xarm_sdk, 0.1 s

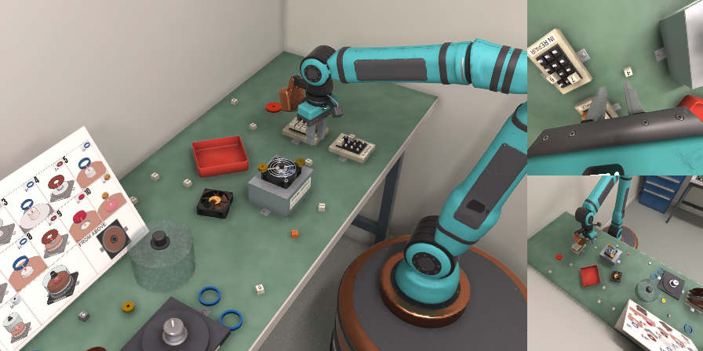R 436 75 877, 0 0 -100, 8 100 0, 30. Base. Camera -305 1113 1817, 51 -57 -65, -75 -67 -1
arm.set_servo_cartesian([435.5, 75.3, 877.0, -179.9, 0.1, 175.6])
arm.set_gripper_position(232)
base.move(0.0, 0.0, 0.0)

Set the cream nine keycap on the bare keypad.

arm.set_servo_cartesian([462.6, 119.9, 882.8, -179.9, 0.0, 163.6])
base.move(0.1, -0.1, 0.0)
